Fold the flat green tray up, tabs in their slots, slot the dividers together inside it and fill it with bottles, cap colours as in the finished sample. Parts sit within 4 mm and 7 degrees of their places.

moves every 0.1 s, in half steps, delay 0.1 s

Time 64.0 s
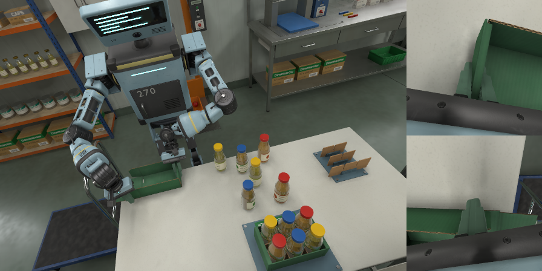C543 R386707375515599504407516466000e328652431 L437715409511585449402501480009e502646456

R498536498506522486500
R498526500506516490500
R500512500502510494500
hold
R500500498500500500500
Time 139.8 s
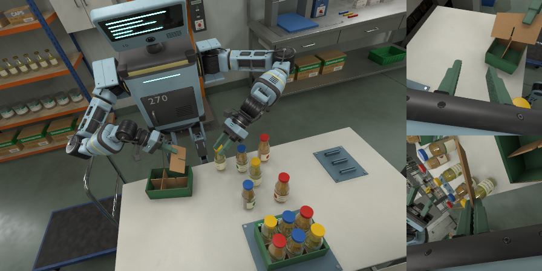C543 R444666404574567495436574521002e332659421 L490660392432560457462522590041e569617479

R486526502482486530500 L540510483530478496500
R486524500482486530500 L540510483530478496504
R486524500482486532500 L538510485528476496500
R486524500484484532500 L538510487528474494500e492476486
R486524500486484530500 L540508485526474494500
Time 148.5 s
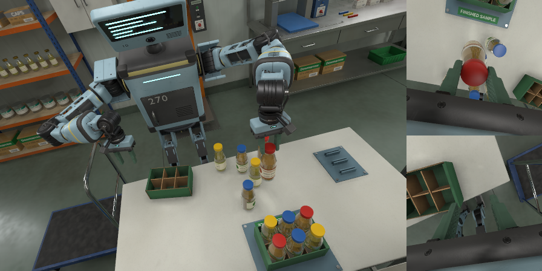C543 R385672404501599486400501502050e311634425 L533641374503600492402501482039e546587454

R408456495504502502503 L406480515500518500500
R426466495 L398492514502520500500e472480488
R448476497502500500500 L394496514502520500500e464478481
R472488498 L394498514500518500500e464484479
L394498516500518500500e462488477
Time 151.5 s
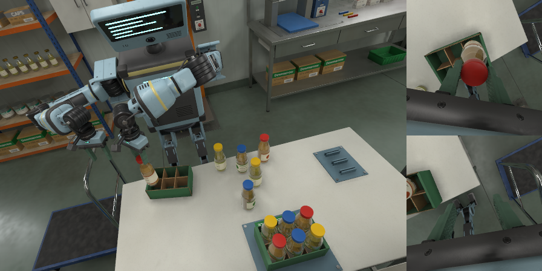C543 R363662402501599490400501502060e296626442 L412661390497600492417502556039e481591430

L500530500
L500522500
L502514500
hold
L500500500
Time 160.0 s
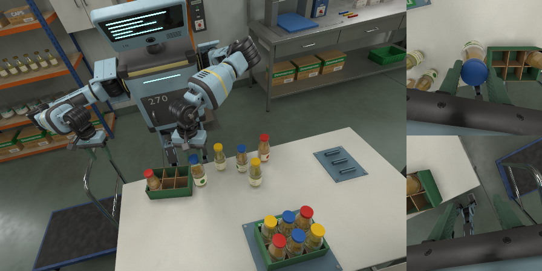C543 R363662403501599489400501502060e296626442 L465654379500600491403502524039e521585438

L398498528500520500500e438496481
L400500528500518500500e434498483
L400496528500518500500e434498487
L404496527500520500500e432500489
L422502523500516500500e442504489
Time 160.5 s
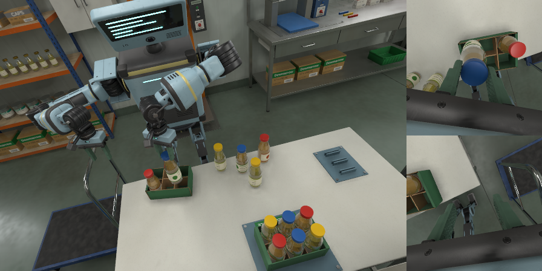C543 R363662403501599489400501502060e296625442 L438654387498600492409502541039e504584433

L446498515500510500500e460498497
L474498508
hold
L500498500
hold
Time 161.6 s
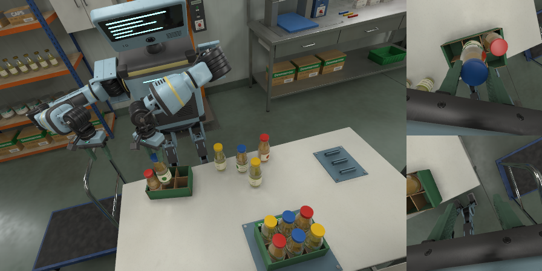C543 R363662403501599489400501502060e296626442 L428660390497600492412501547039e495587430

L500530502
L500522500
L500514500
L500506500
hold
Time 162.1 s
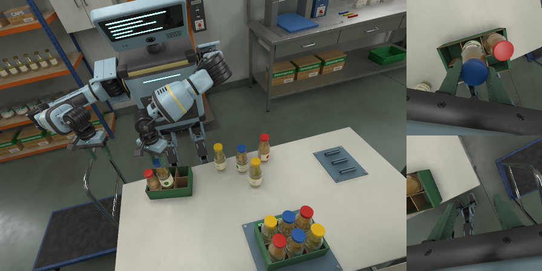C543 R363662403501599489400501502060e296626442 L428668390497600492412501547039e495591429

hold
L500512500e496500500
L500528498
L500546496
L500556496
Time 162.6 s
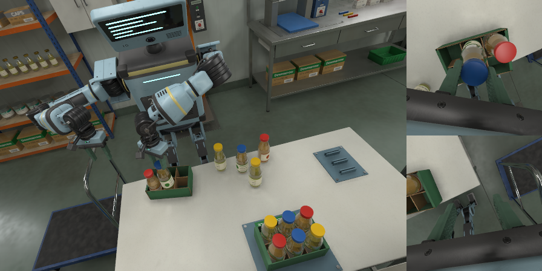C543 R363662403501599489400501502060e296626442 L428672390497600492412502547039e494593428

L500550498
L500530500
L500512500
L500504500500500500512
hold
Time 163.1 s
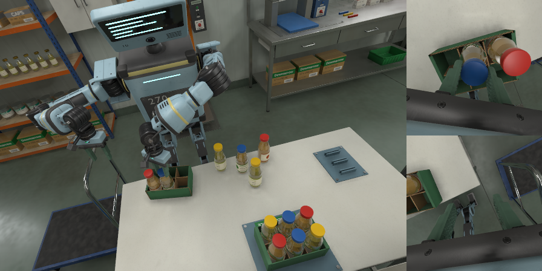C543 R363662403501599489400501502060e296626442 L428682389497600492412502547039e493599426

hold
hold
hold
L500492500
L500480500e500482504
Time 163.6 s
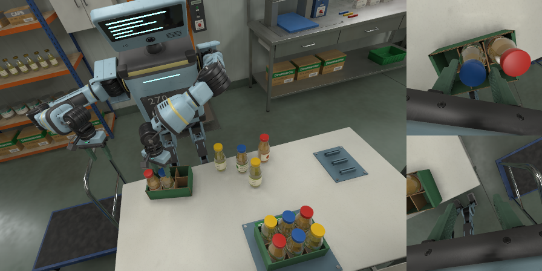C543 R363662403501599490400501502060e296626442 L428682389497600492412501547051e493599426

L500464502
L500456502
L500460500
L504474502
L520486508500496500500
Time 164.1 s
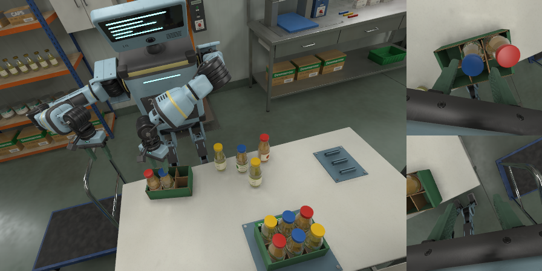C543 R363662403501599489400501502060e296626442 L428674389497600492412501547051e494594428

L540494519500490500504
L565500533500486500500e558472517
L585500541500482500500e572466525
L593498545500480500500e582468531
L593500547500480500505e583474535
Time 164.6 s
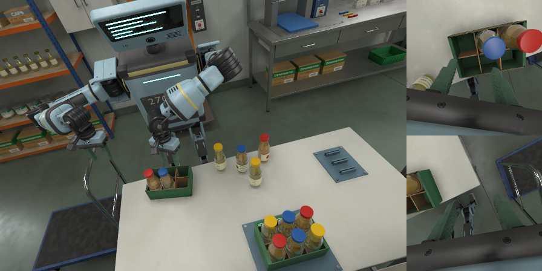C543 R363662403501599489400501502060e296626442 L441672395498600491408502538055e506588432

L593500547502480500500e581478539
L593498545500480500500e579480545
L593500545500480498500e579484549
L593498545500480498505e575488553
L593498545502480500500e575492559
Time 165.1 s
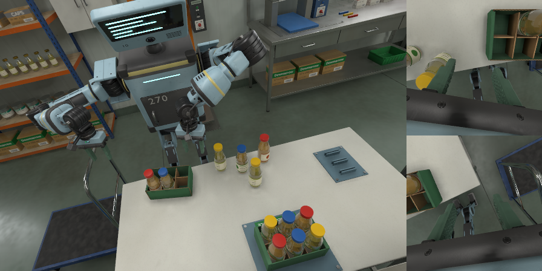C543 R363662403501599489400501502060e296625442 L466672408499600490402501520060e529582443

L589498545502480500500e583512561
L571500535500484500500e573528551
L550502525500490500500e555534537
L524498512500494498500e530522518
L506500504e508506504
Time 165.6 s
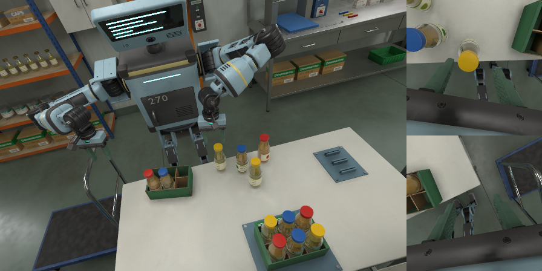C543 R363662403501599489400501502060e296625442 L487671418500600490400501505065e549586458

hold
hold
L502520498500500500497
L504538498500500500492
L504546498
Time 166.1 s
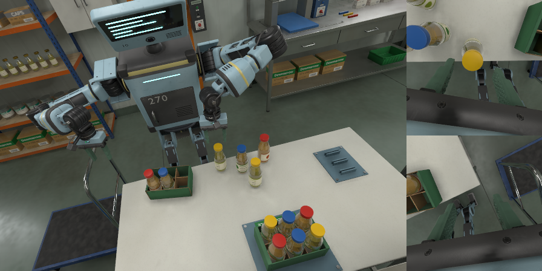C543 R363662403501599489400501502060e296625442 L488673419501600490400502503062e550587458

L500546496500500500497
L500536496e500526486
L500522498
L500510500
hold
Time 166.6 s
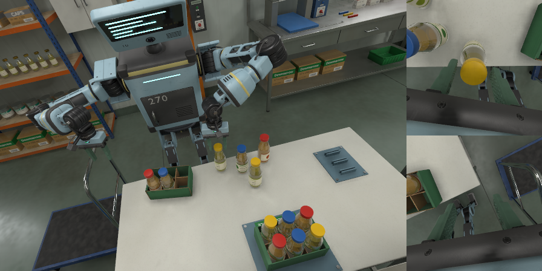C543 R363662403501599490400501502060e296626442 L489683418502600491400502503054e550594454

hold
L500500500500500502460
L500500500500500502460
L500500500500500500460
L500500500500500500490
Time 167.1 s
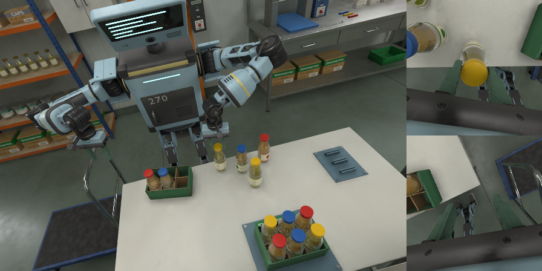C543 R363662403501599489400501502060e296626442 L489684418501600491400501503040e550594454

L500500500500500500490
L500500500500500500490
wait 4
L500488500
L498476500
L486462496500504500500
L474454496500508498500
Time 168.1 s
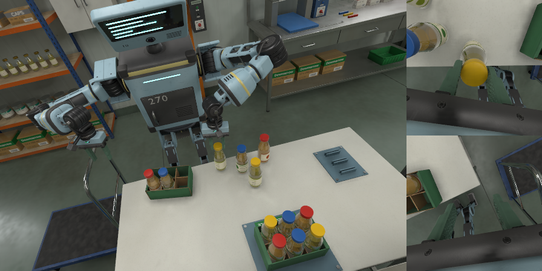C543 R363662403501599489400501502060e296626442 L488681418501600491400501503039e550593455

L458436491500514498500
L444424491500518500500
L436420489500518500500e454456483
L432428489500518500500e452458481
L424440487498520500500e442468473
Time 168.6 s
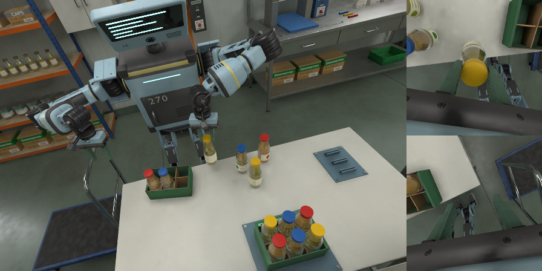C543 R363662403501599489400501502060e296625442 L476665416500600492401502516039e542584452

L416458487500520500500e435478465
L410474485500520500500e427484461
L404488485500522502500e419496457
L398494482500522502500e417504457
L396496482498522500500e411506461
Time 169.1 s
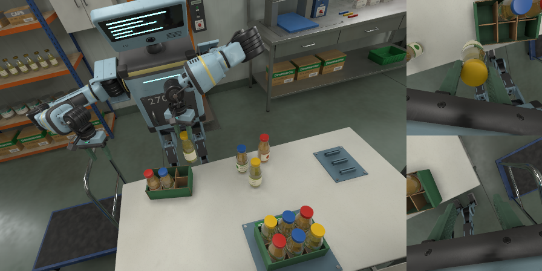C543 R363662403501599490400501502060e296626442 L453655412499600492406501535039e524579442

L398500482498522500500e409510465
L398498482500522500500e408512471
L398498482500520500500e408518475
L400496482498520502500e410518483
L420498487500516502500e430518489
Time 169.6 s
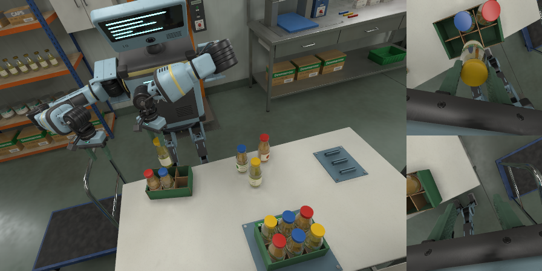C543 R363662403501599489400501502060e296626442 L425654407497600492415502553039e498582433

L444498491500512502500e448510495
L474500496500506500500e474506498
hold
hold
hold
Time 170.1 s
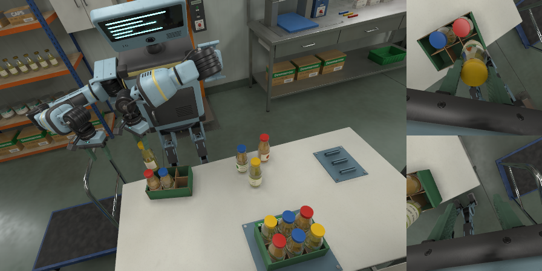C543 R363662403501599489400501502060e296626442 L412654405496600493421501561039e487585431

L498514498
L498530498
L498538498
L500536498
L500536500
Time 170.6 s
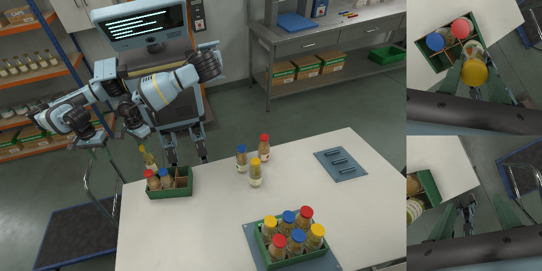C543 R363662403501599490400501502060e296626442 L412660405496600493421501561039e486588430

L500532500
L500524502
L500514500e498500500
hold
L500500500
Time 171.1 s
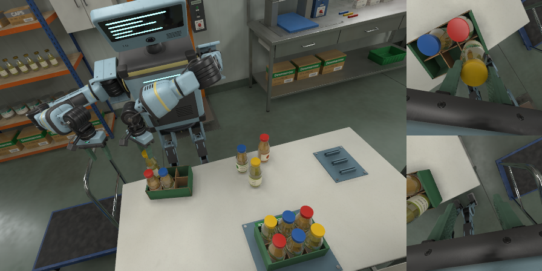C543 R363662402501599489400501502060e296626442 L412668405496600493421501561039e485592429

hold
hold
L500512502
L500528502
L498546504
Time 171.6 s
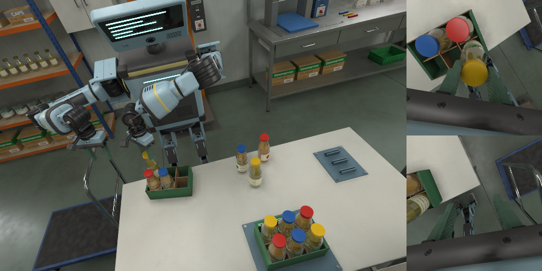C543 R363662403501599489400501502060e296626442 L412671405496600493421501561039e485592429

L498556504
L500548504
L500530502
L500512502
L500506502500500502512
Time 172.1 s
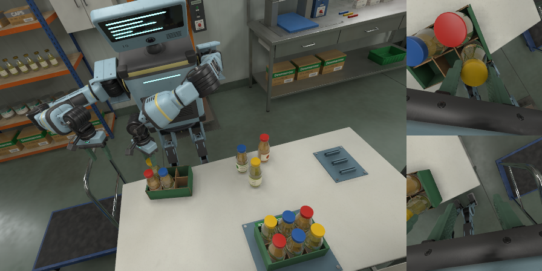C543 R363662403501599489400501502060e296626442 L411682405496600492421502561039e483599427

hold
hold
hold
L500498498
L500490498e496488504
L500480500
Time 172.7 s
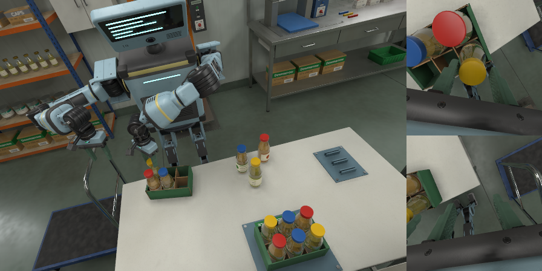C543 R363662403501599490400501502060e296626442 L411683405496600492421501561051e484599427

L500466502
L500456502
L500458498
L504474500
L522488502500494498500
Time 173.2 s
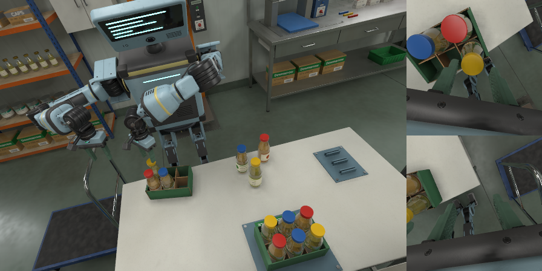C543 R363662403501599490400501502060e296626442 L411674405495600492421501561051e485594428

L544496503500488498503
L572500505500482500500e562478507
L594500507502478500503e580474513
L606498508502474500500e590478517
L606498508500474500500e590480523
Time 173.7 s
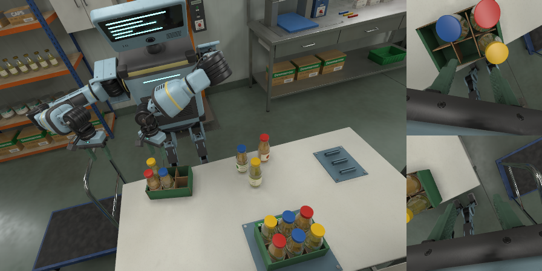C543 R363662403501599490400501502060e296626442 L426672406497600492414501550055e497590430

L606500508500474500500e588484527
L602496508500474500504e585482533
L604500510502474498500
L604500508502474498500
L604498506500474500500
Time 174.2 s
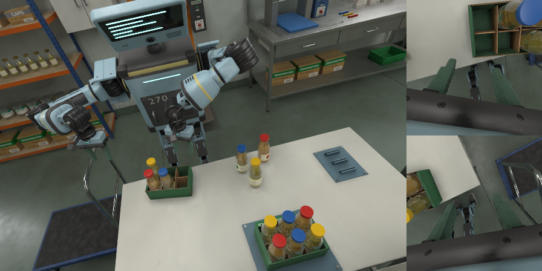C543 R363662403501599490400501502060e296626442 L455672409499600492404501528059e522585438

L604500508500474500503e577496551
L604500508500474498500e573496555
L604498506500474498500e571500559
L604498508500474500500e571510563
L604498508498474500503e579534567
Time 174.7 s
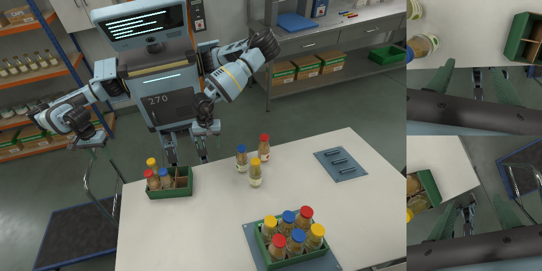C543 R363662403501599489400501502060e296626442 L483672411501600491400501503062e543585452

L604498506498474500500e573544567
L600500506500476500500e565548567
L580498505500480498500e547538555
L556500503500486498500e529522538
L528500500500492500500e512508518
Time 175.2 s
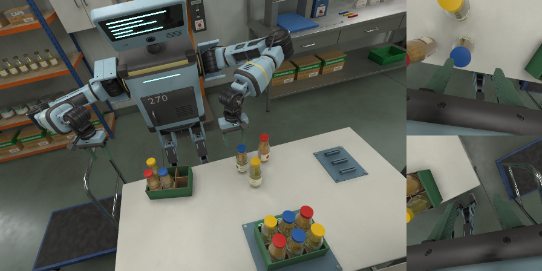C543 R363662403501599489400501502060e296625442 L510671413503600491402501481065e561596470

hold
L500500500
hold
L500504500500500498497
L502518502
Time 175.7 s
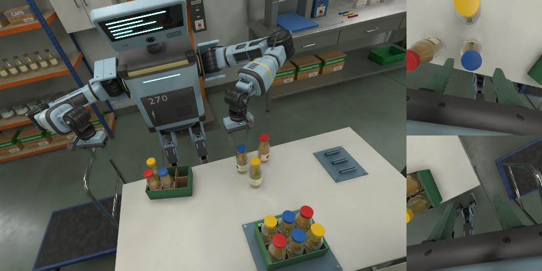C543 R363662403501599489400501502060e296625442 L514671413503600491403501477065e563597472

L504536502500500500494
L506546500
L506548498
L502538498
L500524498
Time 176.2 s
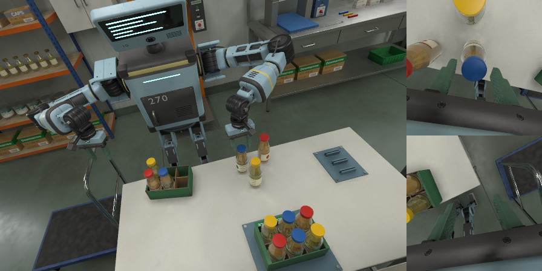C543 R363662403501599489400501502060e296625442 L515682413503600491403501477056e563601471

L500510500
L500504502500500500497
L500500500
L500500500500500500460
L500500500500500500460
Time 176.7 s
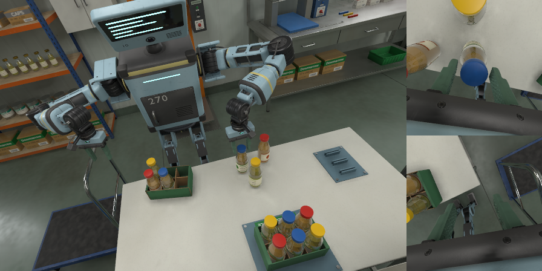C543 R363662403501599489400501502060e296625442 L515684413504600491403501477047e563602470

L500500500500500500460
hold
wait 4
L500488500
L498474500
L486464498500504500500
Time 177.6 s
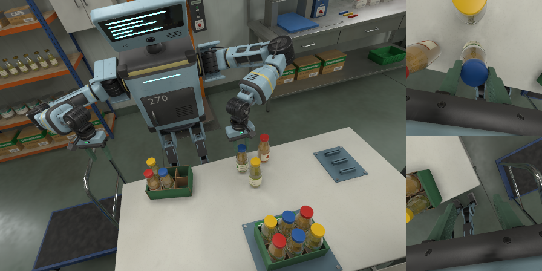C543 R363662403501599490400501502060e296626442 L515683413504600491403501477039e563602470

L472456498500510500500
L454440495500516500500
L440428495500520500500
L432424495500522500500
L430428495500522500500
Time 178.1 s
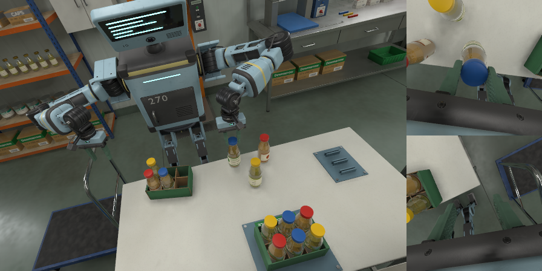C543 R363662403501599489400501502060e296625442 L504668412502600491401501490039e560596467

L426438493500522500500e457458463
L420452493500522500500e451460459
L412470493500524500500e443470451
L404484493500524500500e437480445
L400494492500524500500e429488441
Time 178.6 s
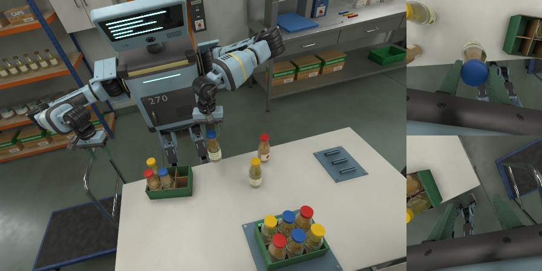C543 R363662403501599489400501502060e296625442 L482655410501600492401501511039e547586456

L400496490500522500500e423490443
L400498490498522500500e423492449
L398500490498524500500e419496451
L398496490500524500500e417498457
L398498492500524500500e415502461
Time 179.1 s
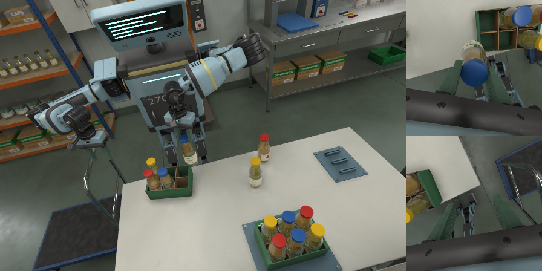C543 R363662403501599490400501502060e296625442 L454655407499600491406502533039e527583441

L398496490498524502500e414500469
L402500492500522502500
L422496493500518500500
L446498495500514500500
L474498498
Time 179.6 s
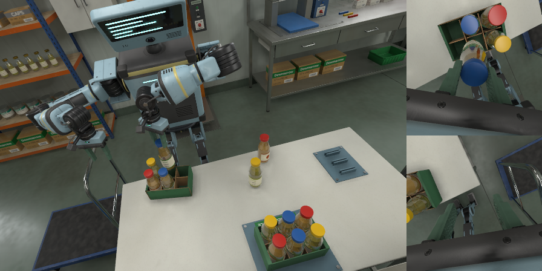C543 R363662403501599489400501502060e296626442 L429655405497600492414502551039e504585432

hold
hold
hold
L500514500
L500528502
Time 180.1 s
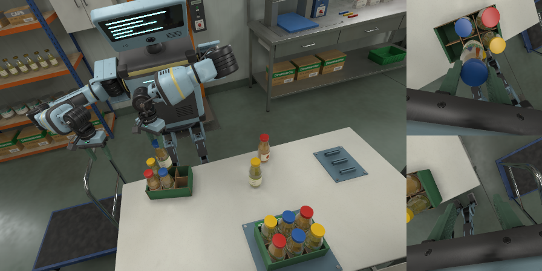C543 R363662403501599489400501502060e296626442 L427655405497600492415501552039e501586432

L502538502
L502536500
L500536500e498510496
L500532502
L500522502
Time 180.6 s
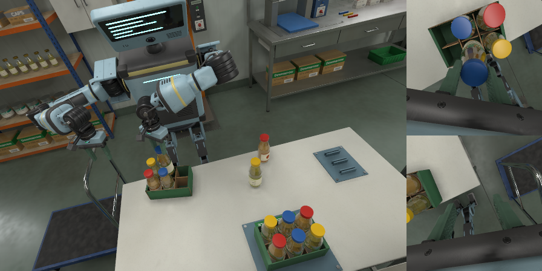C543 R363662403501599489400501502060e296626442 L427666405497600492415501552039e501590430

L500514500
hold
hold
hold
hold
L500512502
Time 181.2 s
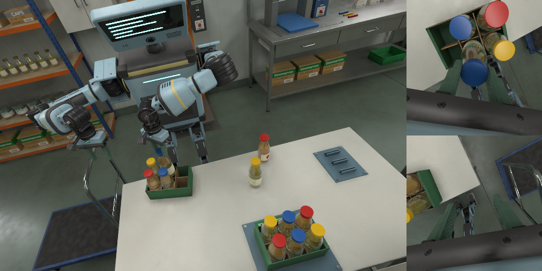C543 R363662403501599489400501502060e296626442 L427668405497600492415502552039e500592429

L500530502
L500548504
L500556504
L500548504
L500530502e494512496
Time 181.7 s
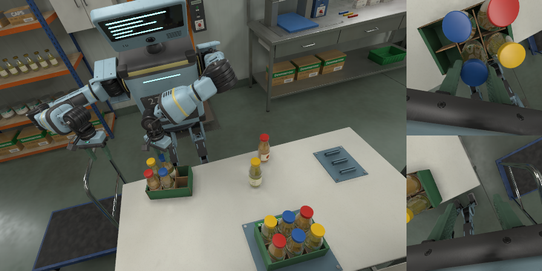C543 R363662403501599490400501502060e296626442 L427680406497600492415502552039e500597427

L500514502e496502500
L500504502500500500512
hold
hold
hold
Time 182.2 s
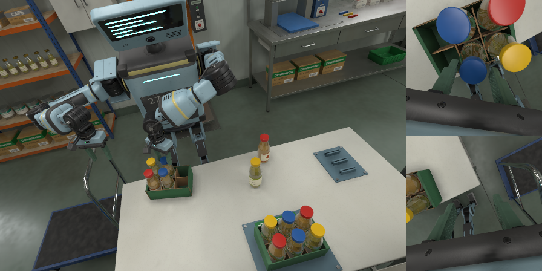C543 R363662403501599490400501502060e296625442 L427683406497600492415502553051e499599427

hold
L500490500
L500480500
L500464500
L500456500
L500460500
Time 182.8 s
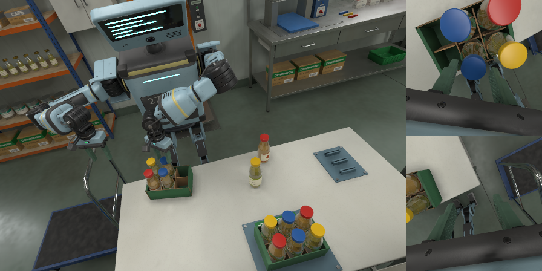C543 R363662403501599490400501502060e296625442 L427679406497600492415502552051e499597428

L504474500
L520488496500494500500
L540496495500490500503e534488509
L568498489500484500500e556486515
L590498487500478500500e574490521
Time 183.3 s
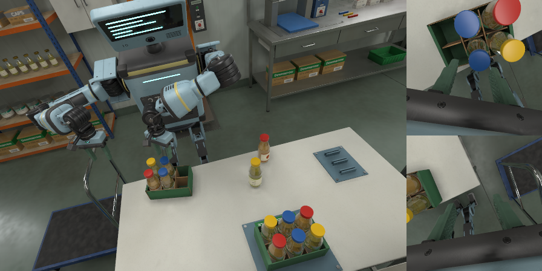C543 R363662403501599490400501502060e296625442 L432672405497600492413502549054e504593429

L600498486500474500500e580494525
L600500486500474500503e580496529
L600500486500476500500e577498533
L600496486500476500500e573496537
L600498488502476500500e569500539
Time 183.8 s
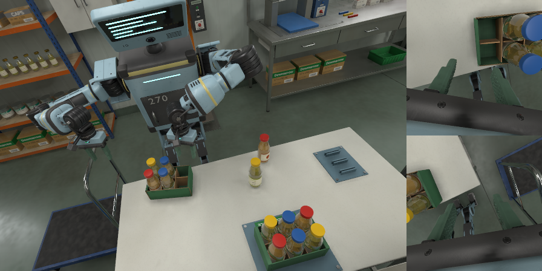C543 R363662403501599489400501502060e296626442 L458672402499600491404501529057e525591437

L598500486500476500503e565502541
L600498486500474498500
L600500486500474498500
L600498486500476500500
L600498486500476500503e549508545
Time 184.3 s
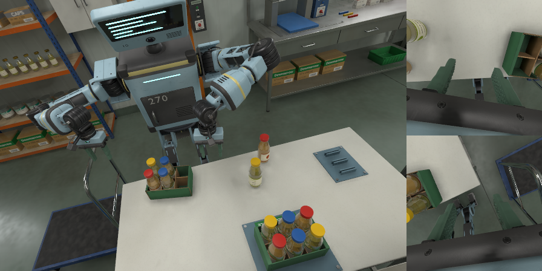C543 R363662403501599489400501502060e296626442 L485672398501600491400501505060e543593448

L600500486498476500500e541506543
L598498484498476500500
L598498484500474500500
L596500485500476498503
L578500489498482498500
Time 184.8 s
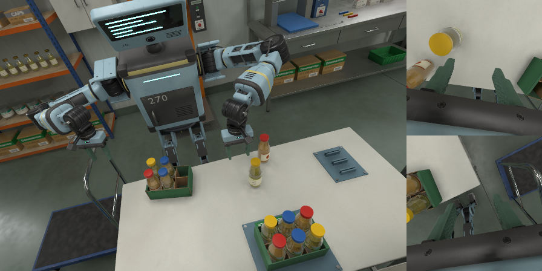C543 R363662403501599489400501502060e296625442 L513671394502600491402501482063e555596459

L552498493498488500500e514502518
L526498496500492500500
hold
hold
L500500500
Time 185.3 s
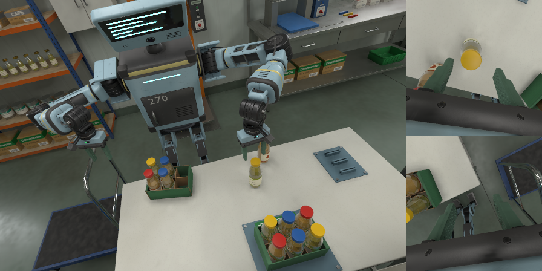C543 R363662403501599489400501502060e296626442 L525671393504600491404501472066e558597464

L502504500500500500497
L504520500
L506536502500500500493
L506548502
L504548500
